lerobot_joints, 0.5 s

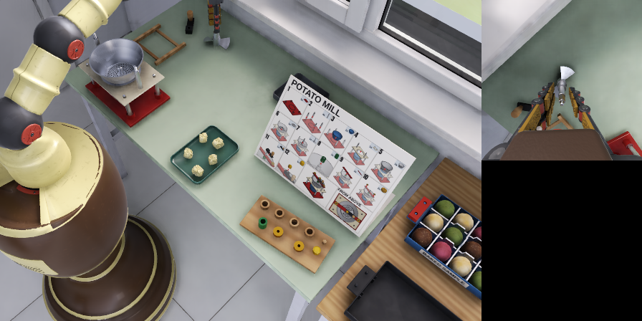R joints 15 61 9 46 0 64 45, 818 -205 97, -1 1 -100, -87 -50 0, 32. Torso joints 182. Base. Camera -400 -725 1254, 50 17 -85, 33 -94 0
{"j1.pos": 14.7, "j2.pos": 61.1, "j3.pos": 9.2, "j4.pos": 46.1, "j5.pos": 0.4, "j6.pos": 63.7, "j7.pos": 45.0, "grip.pos": 24, "t1.pos": 182.2, "forward.pos": 0.0, "left.pos": 0.0, "turn_left.pos": 0.0}

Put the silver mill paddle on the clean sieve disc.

{"j1.pos": 14.7, "j2.pos": 61.6, "j3.pos": 9.6, "j4.pos": 46.2, "j5.pos": 0.4, "j6.pos": 62.6, "j7.pos": 45.0, "grip.pos": 5, "t1.pos": 182.3, "forward.pos": 0.2, "left.pos": 0.2, "turn_left.pos": 0.0}
